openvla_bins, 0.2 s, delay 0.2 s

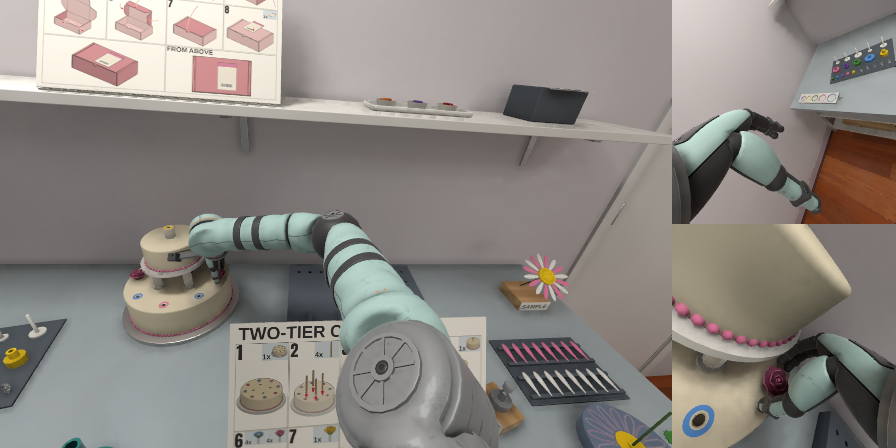R -317 130 764, -9 87 49, -23 -49 84, 46, tips 13 10 105, 20 68 105, 5 69 105. L -493 194 -205, -8 87 48, 91 26 -32, 81, tips 13 10 103, 18 -89 104, 3 -90 105. Base. Head -66 27. Camera 616, 8 -87 -48

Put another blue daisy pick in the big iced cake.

136 111 121 128 131 130 148 128 128 128 128 128 128 128 128 128 128 128 128 128 128 128 255 128 128 128 128 128 128 128 128 128 128 128 128 128 128
